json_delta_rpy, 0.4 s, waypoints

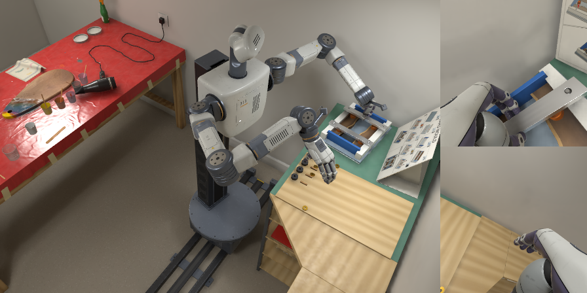R 551 -73 1222, 0 0 -100, 100 0 0, 96, tips 15 -12 123, 21 106 124, 4 106 125, -13 107 122, -28 104 102. L 402 624 931, 1 -1 -100, 7 -100 1, 25, tips 15 -26 124, 24 -65 125, 6 -66 125, -10 -43 56, -22 -42 51. Base. Camera 934 -936 2296, -49 46 -74, 68 73 1

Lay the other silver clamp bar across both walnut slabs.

{"right": {"position": {"x": -0.3, "y": -0.3, "z": 0.1}}, "left": {"position": {"x": -0.4, "y": 0.3, "z": -12.2}, "grip": 0.10, "thumb": {"thumb_x": 1.4, "thumb_y": -17.0, "thumb_z": -4.6}, "index": {"index_x": -1.2, "index_y": 8.4, "index_z": -2.5}, "middle": {"middle_x": -0.2, "middle_y": 7.7, "middle_z": -2.8}, "ring": {"ring_x": -0.1, "ring_y": -0.2, "ring_z": -0.1}, "little": {"little_x": 0.4, "little_y": 0.0, "little_z": -0.1}}, "base": {"forward": 0.1, "left": 0.0, "turn_left": 0.0}}
